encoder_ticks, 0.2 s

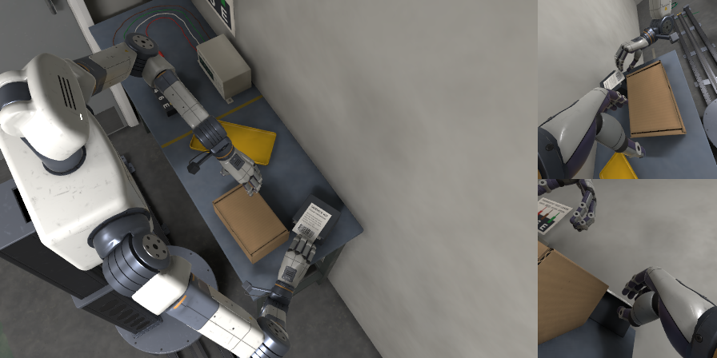R joints 34 47 -108 67 -107 -75 173, 472 -244 879, 74 48 -47, 39 25 88, 22, tips 15 28 124, 21 66 125, 4 66 126, -13 66 122, -28 68 109. L joints 54 32 -88 115 42 -58 20, 396 -8 976, 0 11 -99, -41 91 10, 90, tips 15 6 125, 21 -99 126, 4 -99 125, -13 -100 121, -28 -100 105. Torso joints 881. Base. Camera 149 -541 2230, 24 36 -90, 85 -53 2
2432,2582,824,2816,831,1190,4013,22,15,28,124,21,66,125,4,66,126,-13,66,122,-28,68,109,2667,2410,1044,3353,2531,1388,2280,90,15,6,125,21,-99,126,4,-99,125,-13,-100,121,-28,-100,105,881,0,0,2048

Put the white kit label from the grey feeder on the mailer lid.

2463,2561,790,2805,861,1190,4011,23,15,28,124,21,66,125,4,66,126,-13,66,122,-28,68,109,2720,2418,1027,3322,2653,1415,2141,90,15,5,125,21,-99,126,4,-99,125,-13,-99,122,-28,-100,105,880,0,0,2048
